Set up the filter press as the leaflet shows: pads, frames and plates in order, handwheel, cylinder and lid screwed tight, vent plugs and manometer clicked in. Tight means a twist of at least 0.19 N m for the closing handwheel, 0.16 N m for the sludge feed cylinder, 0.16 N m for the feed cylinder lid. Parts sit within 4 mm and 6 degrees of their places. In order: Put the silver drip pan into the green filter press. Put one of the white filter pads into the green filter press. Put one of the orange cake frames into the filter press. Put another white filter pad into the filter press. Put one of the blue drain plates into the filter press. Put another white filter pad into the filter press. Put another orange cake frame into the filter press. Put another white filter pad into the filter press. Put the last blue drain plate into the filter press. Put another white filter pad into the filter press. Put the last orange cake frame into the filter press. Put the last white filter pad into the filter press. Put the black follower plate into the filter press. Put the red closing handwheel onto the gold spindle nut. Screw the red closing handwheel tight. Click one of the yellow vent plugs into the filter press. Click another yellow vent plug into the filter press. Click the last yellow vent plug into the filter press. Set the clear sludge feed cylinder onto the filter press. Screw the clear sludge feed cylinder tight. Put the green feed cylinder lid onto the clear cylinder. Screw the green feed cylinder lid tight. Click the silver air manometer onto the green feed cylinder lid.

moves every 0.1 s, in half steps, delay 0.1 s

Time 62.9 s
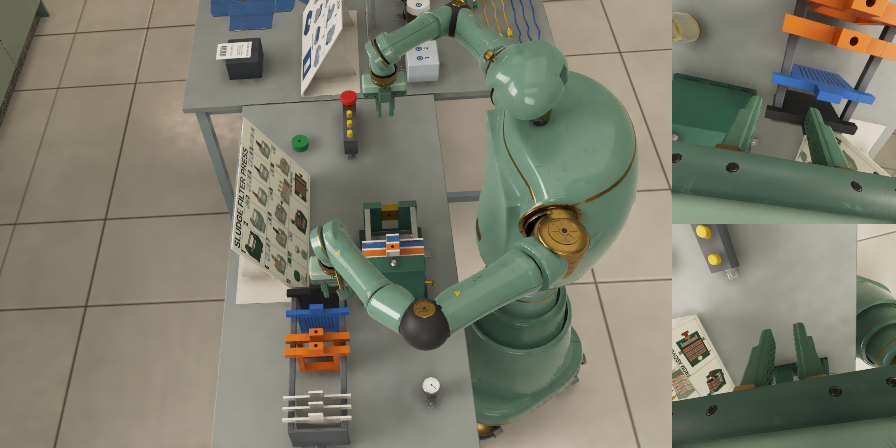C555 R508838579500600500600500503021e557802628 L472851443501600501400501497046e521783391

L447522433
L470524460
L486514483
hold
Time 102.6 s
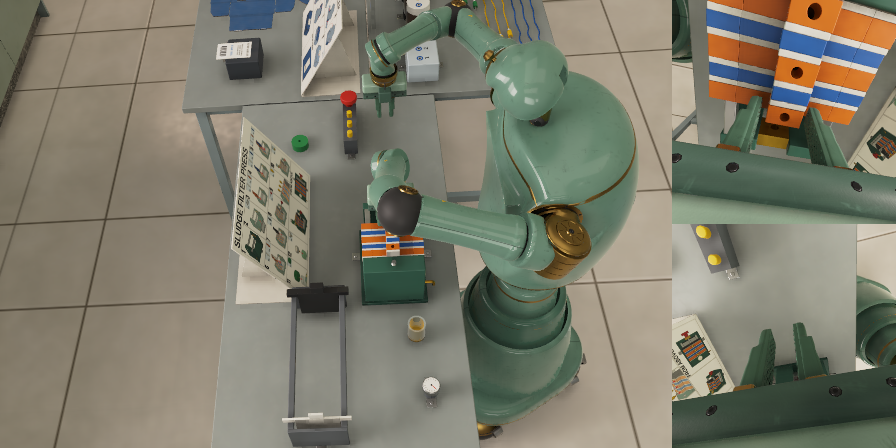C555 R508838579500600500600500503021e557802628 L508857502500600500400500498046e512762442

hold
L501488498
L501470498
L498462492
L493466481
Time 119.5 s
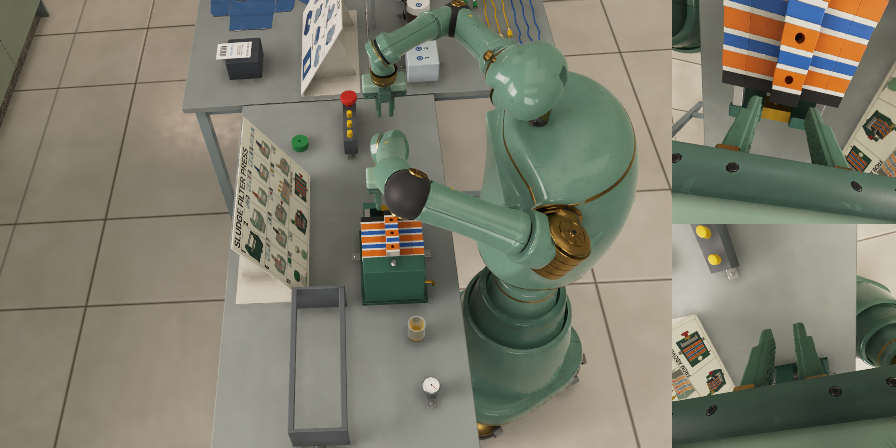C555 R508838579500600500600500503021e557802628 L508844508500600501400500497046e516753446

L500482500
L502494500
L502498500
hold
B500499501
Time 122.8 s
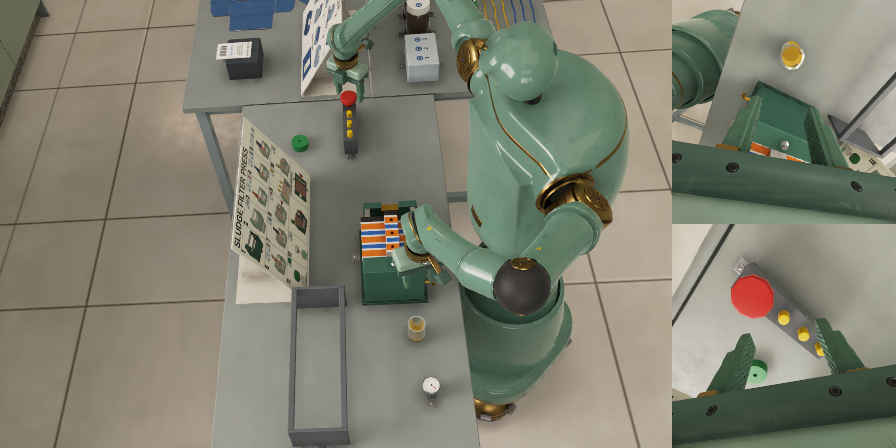C555 R482864627500600500576500435064e543774643 L525840439499600502404500473046e568760387

R499518537500522500500 L535498380496498499500e614568437
R500508516 L533498383
R501504504 L530498394e594550473
L523496418e568540485
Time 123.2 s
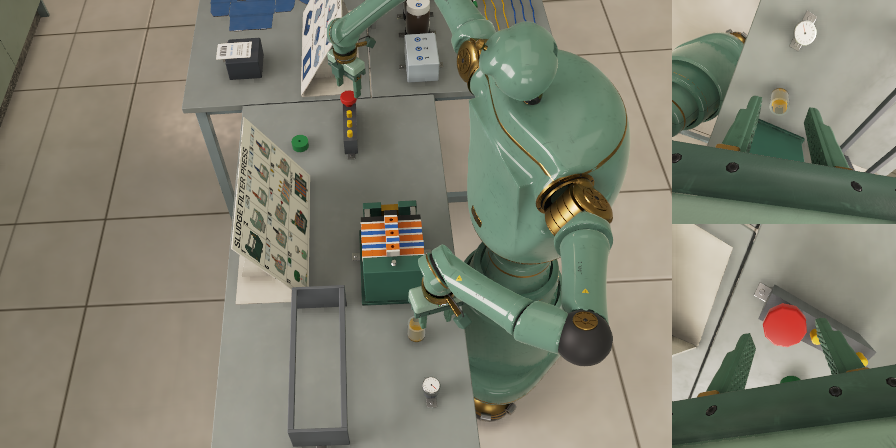C555 R481866632500600500569499428064e543775643 L532839416499600501404500472046e592773376

L515498445e543528492
L507498471e520514497
Le504498501
hold
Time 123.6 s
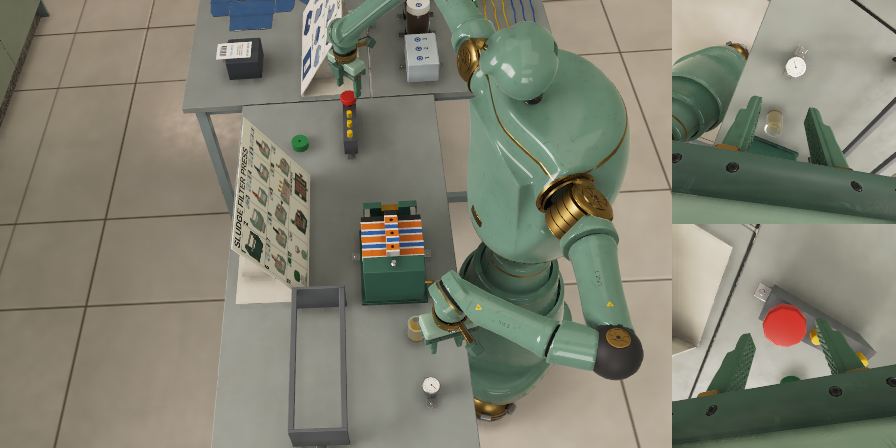C555 R481866632500600500569500428064e543775643 L534839408500600501404500472046e598777376

hold
hold
hold
R500518498
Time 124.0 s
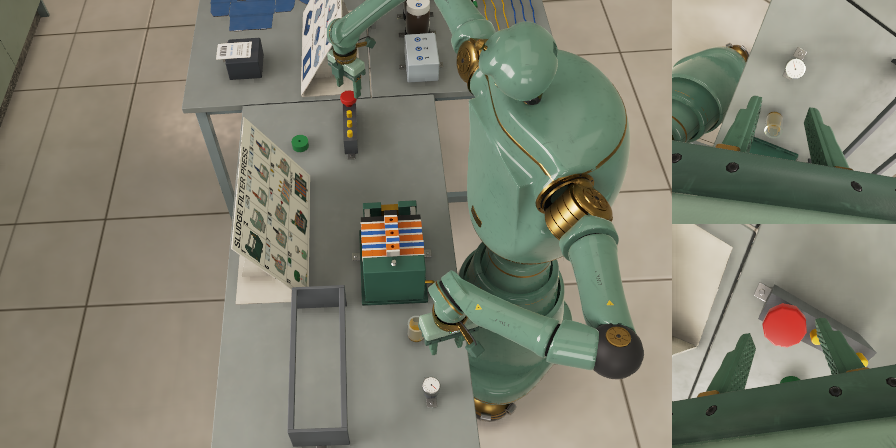C555 R481866632500600500569500428064e543775643 L534839408500600500404500472046e598776376

R497536495502502501500
R499544496
R500540498
R500528500
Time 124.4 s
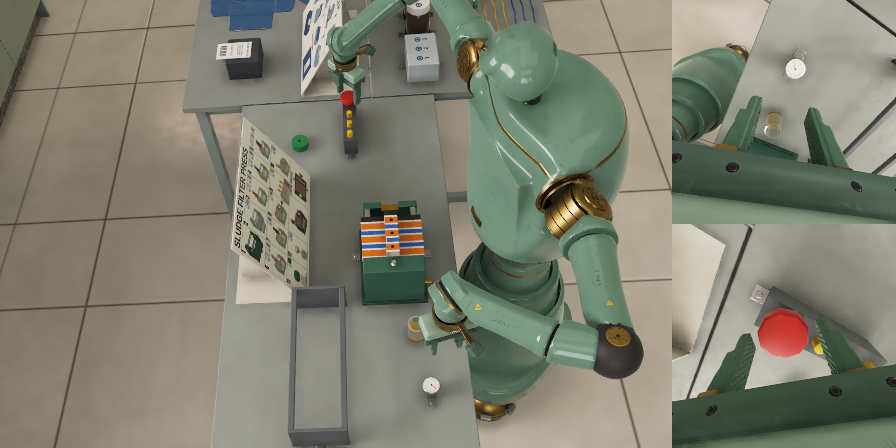C555 R481876631500600501568500427064e541781643 L534839408500600500404500472046e597776376

R500516500500500500460
R500506500500500500460
R502500500500500500460
R502500500500500500490
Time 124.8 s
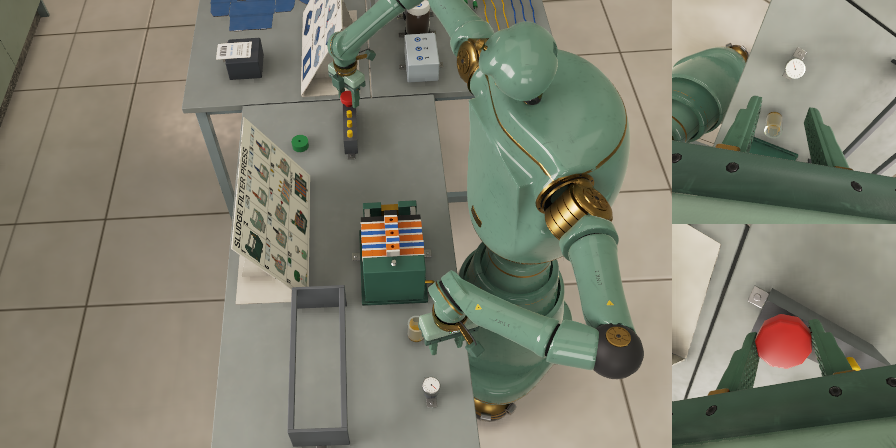C555 R481877631500600501568501427051e541783643 L534839408500600500404500472046e597776376

R500500500500500500490
R500500500500500500490
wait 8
R500480500
R498454499
R498418499
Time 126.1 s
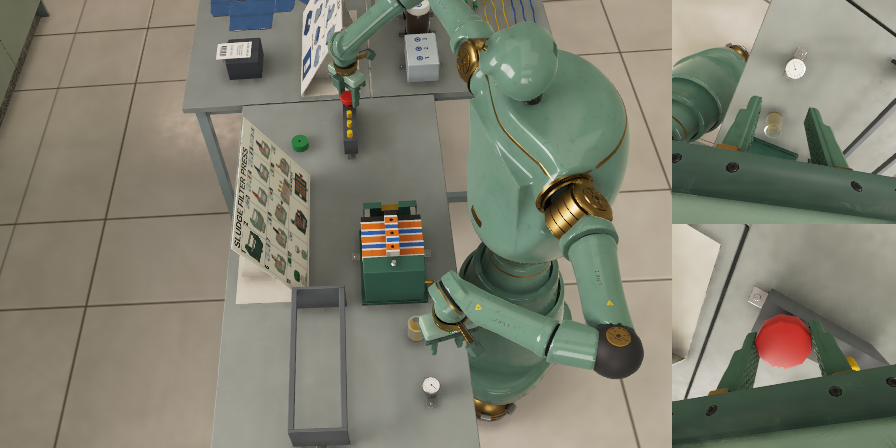C555 R481873631500600501568501427051e541780643 L534839408500600500404500472046e597776376

R499396496498500500500
R498394482492498500500e527450500
R493410465484496500500e518470500
R487438439471496501500
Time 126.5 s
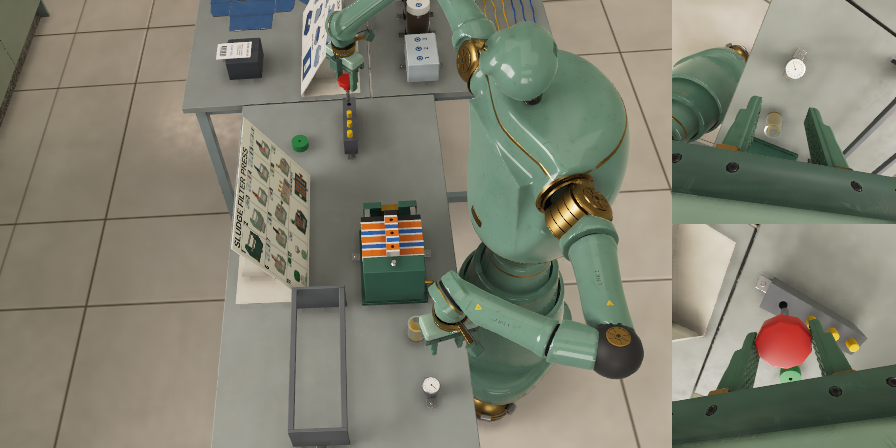C555 R480854629499600497569499428051e546769643 L534839408500600500404500472046e597776376

R484466415461494501500
R479496390451492502500
R477518372443490503500
R484532366437488505500
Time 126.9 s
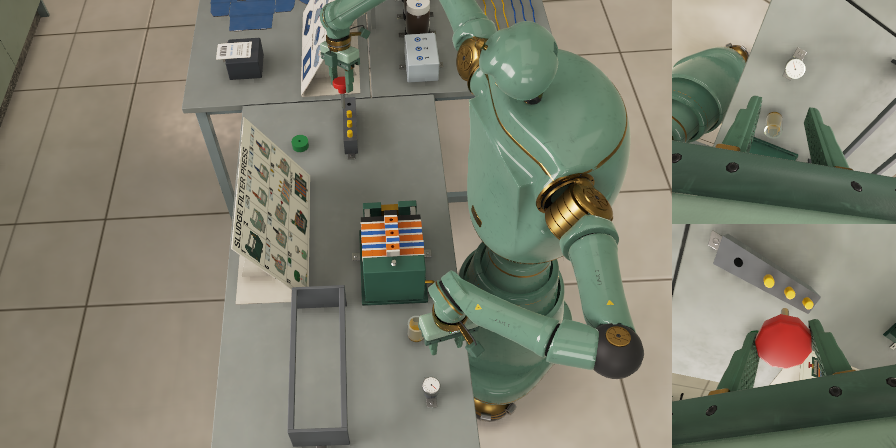C555 R477849609499595468573478435051e543777644 L534839408500600500404500472046e597776376

R497536367436490507500
R518536370434492508500
R531534381438492509500
R525522424458496506500
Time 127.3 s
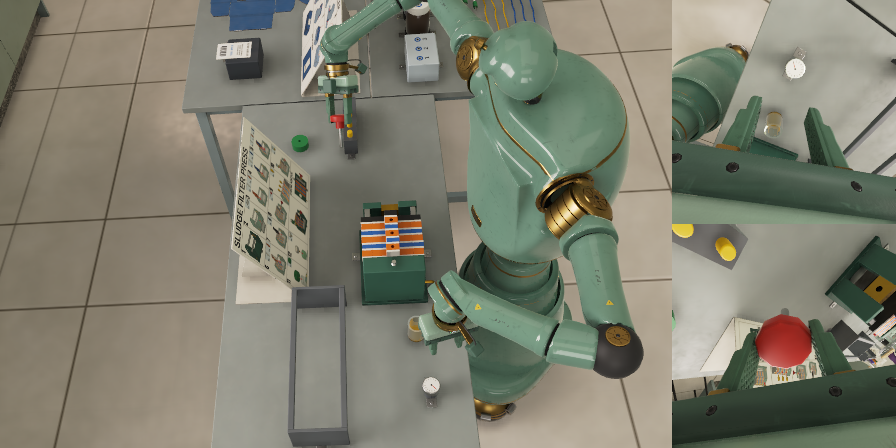C555 R479857578500566425579455460051e539788643 L534839408500600500404500472046e597776376

R513508470482498502500
R505500495
hold
hold
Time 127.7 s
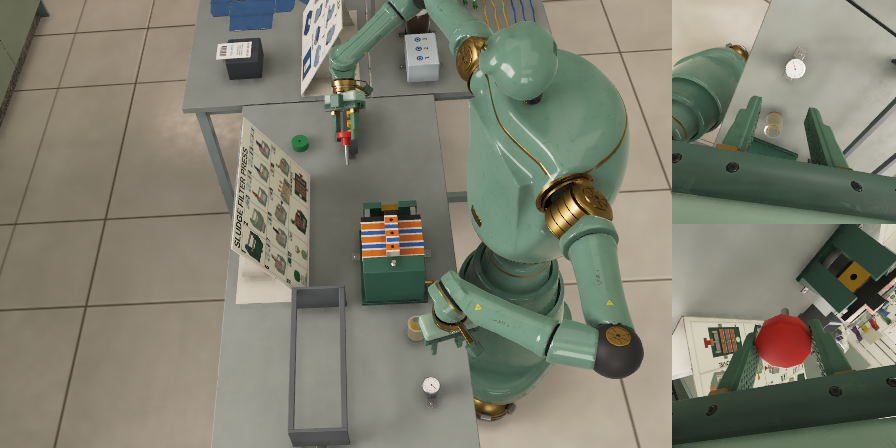C555 R480858575500560420580452464051e539789643 L534839408500600500404500472046e597776376

R500500500
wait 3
R503498495498498500500
R505498480496494501500
R510498456494488501500
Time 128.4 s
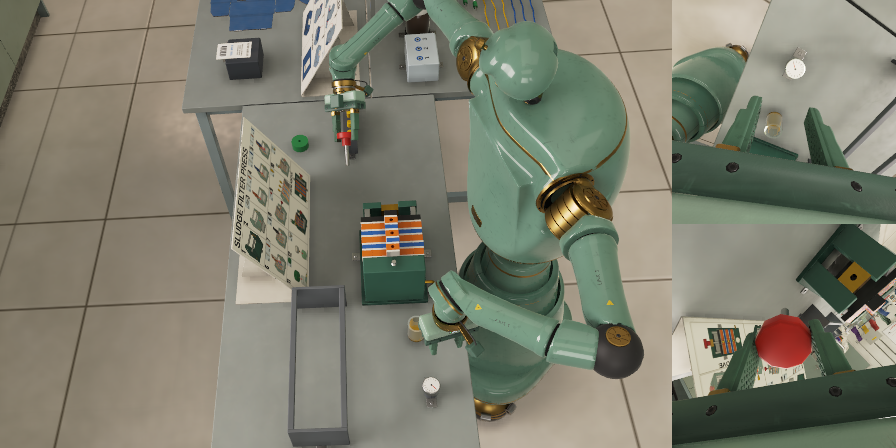C555 R480858574501560420581452465051e538791642 L534839408500600500404500472046e597776376

R517498436490482500500
R525494418484478500500e486564485
R534488410480474501500e491578482
R540486412475476500500e498592476
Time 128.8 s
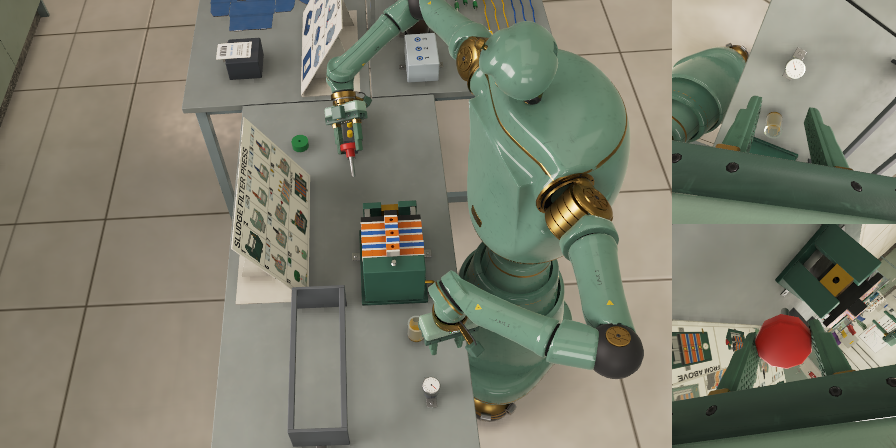C555 R485857559512552416585450482051e535803639 L534839408500600500404500472046e597776376

R540480420471478499500e509600469
R538480437470484497500e526606465
R536484460470492497500e545602464
R531492482470502497500e563600464
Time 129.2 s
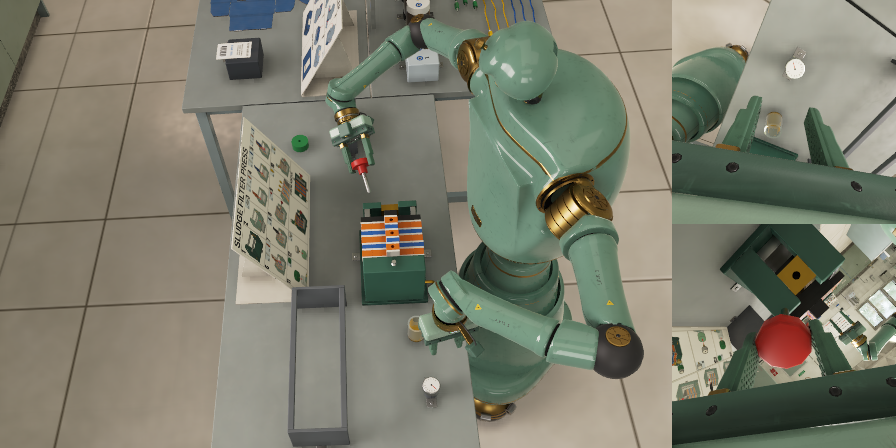C555 R494853543526532409585448506051e541825632 L534839408500600500404500472046e597776376

R527498502470508497500e580594458
R525506519473514498500e590586454
R526516529477518499500e593572449
R525522535479518499500e586560448
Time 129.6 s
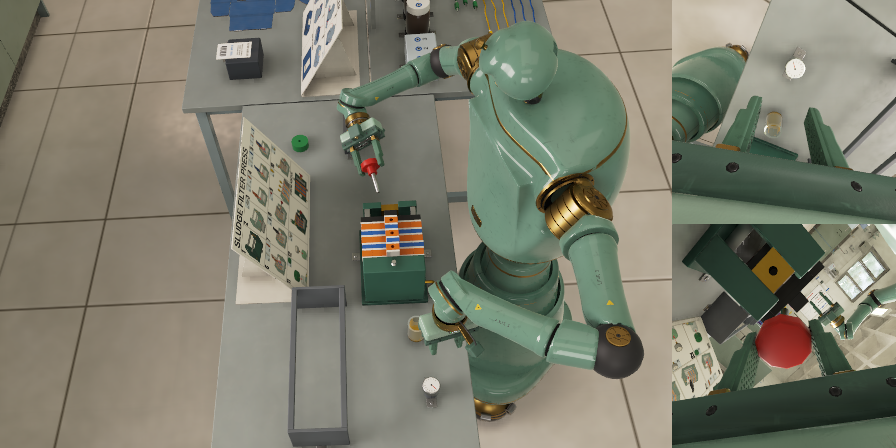C555 R498854546518515403586449508051e559843623 L534839408500600500404500472046e598776376

R525522535482518500500e576544451
R523522534486516501500e565532455
R522518530488514501500e551522463
R517514520492510500500e535516473
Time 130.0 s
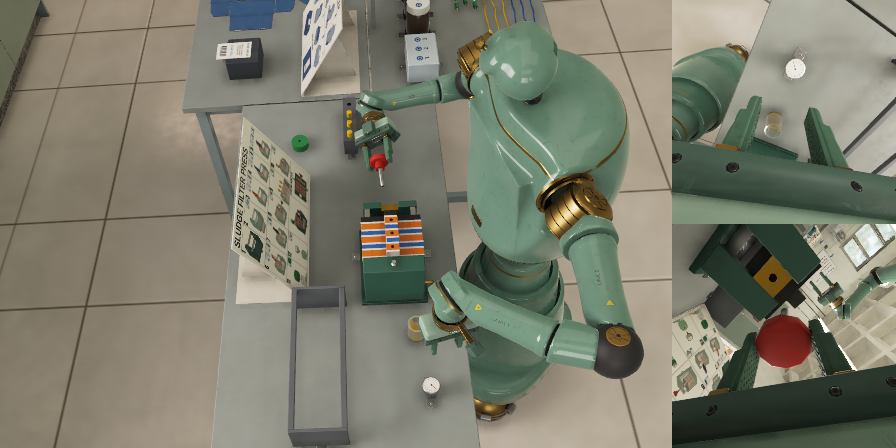C555 R503859554505503400586450503051e574850613 L534839408500600500404500472046e597776376

R509508510e517508486
R501500504498502500500
R500498500498500500500
hold
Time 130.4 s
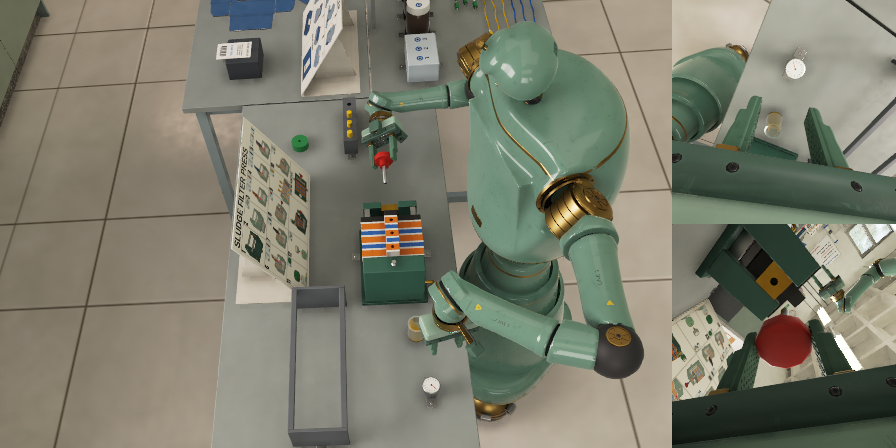C555 R505860556502500400586450501051e577851611 L534839408500600500404500472046e597776376

hold
R503506487
R506514474
R509520459
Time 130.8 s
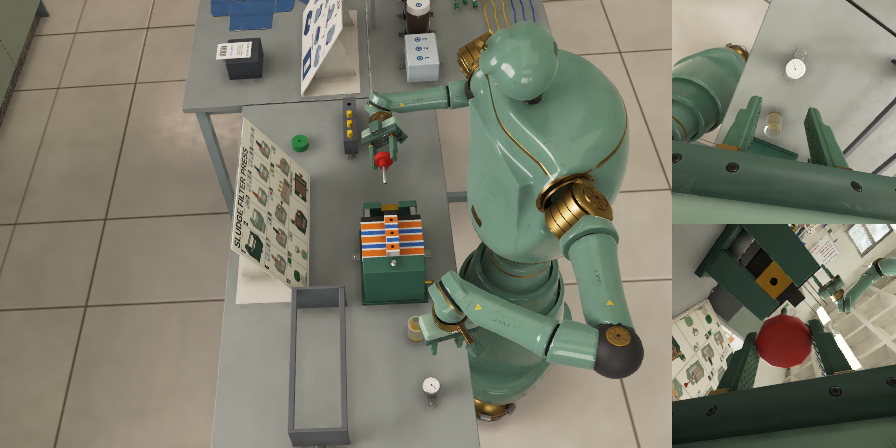C555 R505861554502500400586450502051e577852610 L534839408500600500404500472046e597776376

R509524453
R508522457
R507516469
R504508485
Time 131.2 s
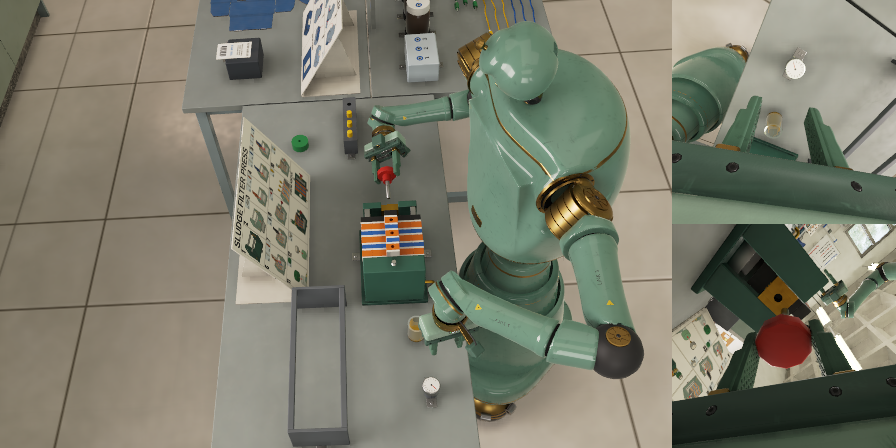C555 R507866545502500400587450502051e578856603 L534839408500600500404500472046e597776376

hold
hold
R502500500
R501502496
R500504492502500501500
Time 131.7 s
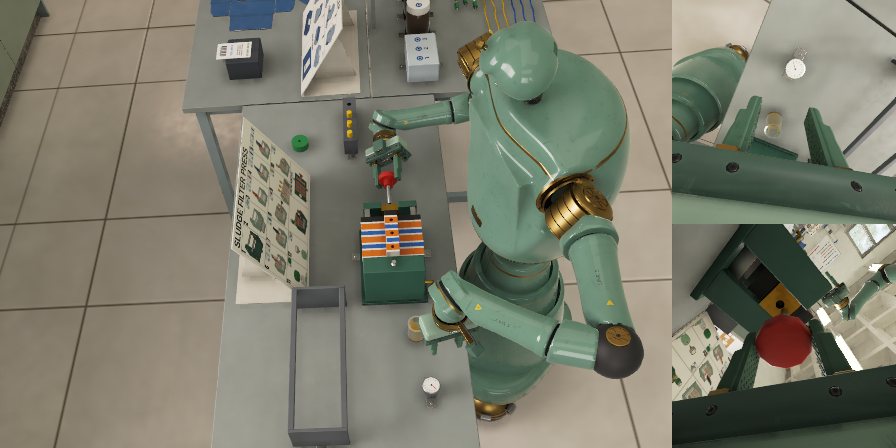C555 R507867544502500400587450502051e579856603 L534839408500600500404500472046e597776376

R500506492
R500506492
R502504489502502500500
R502502489
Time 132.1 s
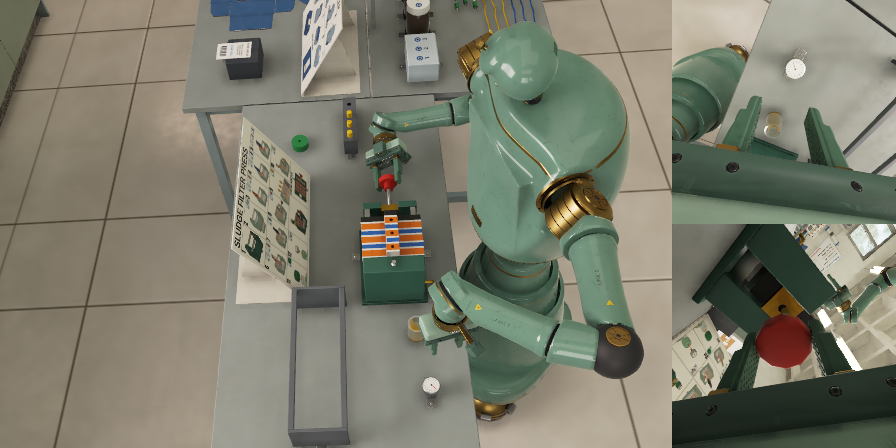C555 R507868542502501400587450501051e579857601 L534839408500600500404500472046e597776376

R502500489500500500500
R499498488
R499498488
R501498487
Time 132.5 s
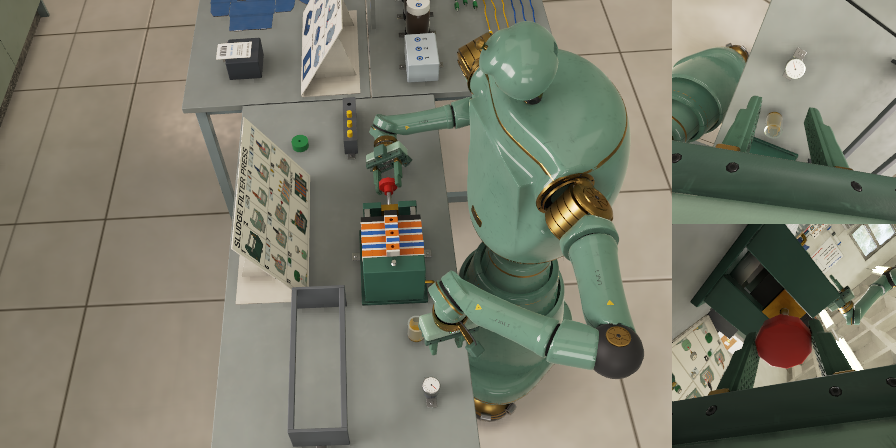C555 R507869539501502400587450500051e579857600 L534839408500600500404500472046e597776376

R502500489
R502500489e501506487
R502498489e501506487
R502498489
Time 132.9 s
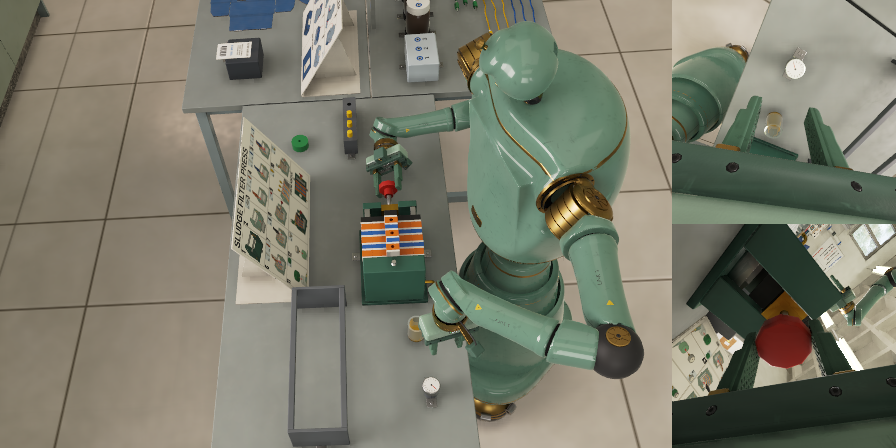C555 R507869537501502400587450500051e579858597 L534839408500600500404500472046e597776376

R502498489
R502500489498498500500
R501500487
R503498487
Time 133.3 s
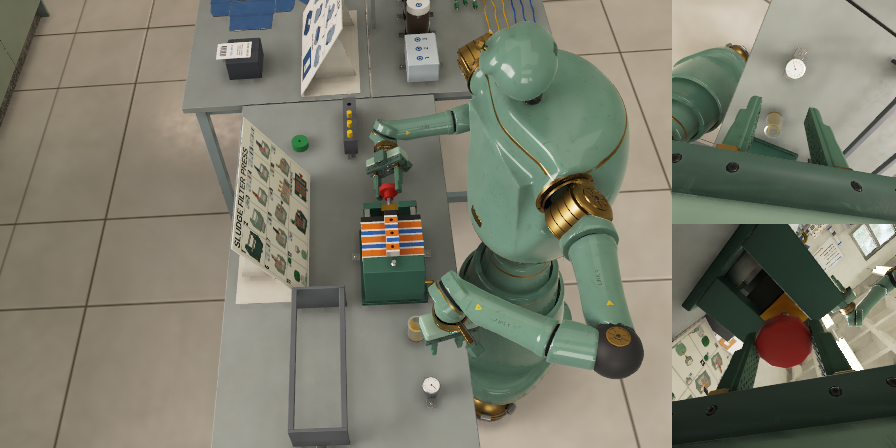C555 R507869534501501400587450501051e579859596 L534839408500600500404500472046e597776376

R503498489
R502498489
R502498489
R503498487
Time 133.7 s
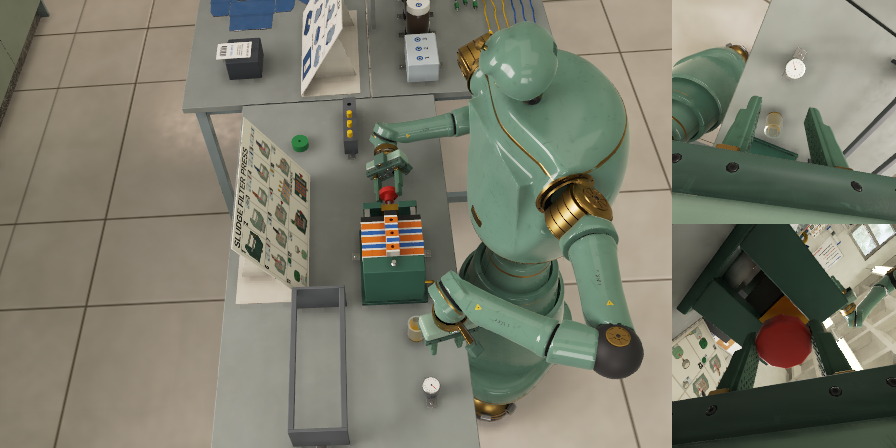C555 R507869532501501400587450501051e579859595 L534839408500600500404500472046e597776376

R503498487
R502498489
R502498489
R503496489
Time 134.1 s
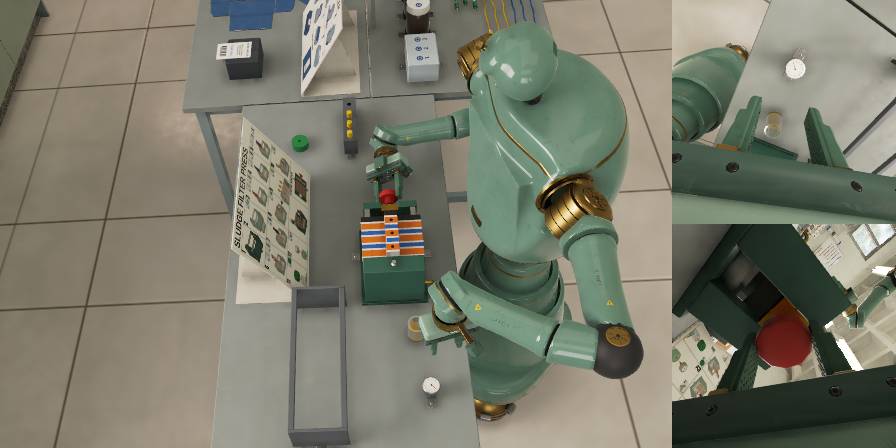C555 R507869530501501400587450501051e579860593 L534839408500600500404500472046e597776376

R502498501
hold
hold
hold
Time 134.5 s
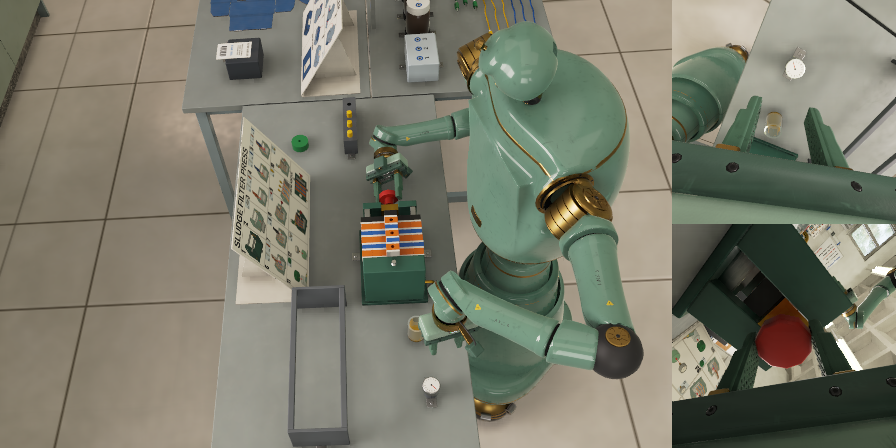C555 R507869530501501400587450501051e579860594 L534839408500600500404500472046e598776376

hold
hold
R502496500499500453500
R500496500500500405500
